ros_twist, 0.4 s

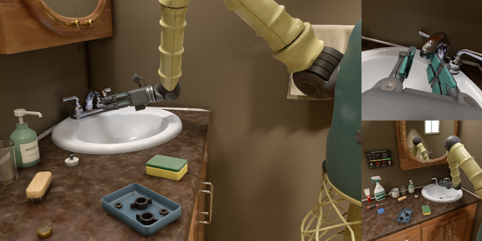R 510 -784 84, 82 -53 -22, -57 -81 -15, 39. Camera 1003 316 397, -57 -76 -31, -80 60 1

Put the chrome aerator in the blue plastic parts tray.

twist: {linear: {x: -0.006, y: -0.007, z: -0.004}, angular: {x: 0.08, y: -0.25, z: 1.01}}
gripper: {position: 0.038}
